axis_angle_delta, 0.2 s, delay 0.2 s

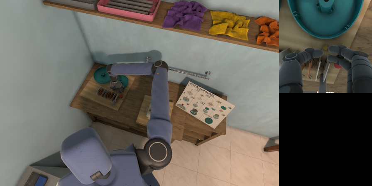R 810 -115 43, -1 -2 -100, -48 -88 2, 13, tips 0 -19 159, 15 17 160, -15 17 160. Base. Camera 25 -134 1371, 46 -13 -88, -27 -96 0

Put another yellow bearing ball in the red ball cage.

position: 0.1 0.0 -0.4; rotation: 0.39 -0.92 -0.02 0.5; gripper: 1.3; thumb: 0.0 0.0 0.0; index: 0.0 0.0 0.0; middle: 0.0 0.0 0.0
base: 0.0 0.0 0.0
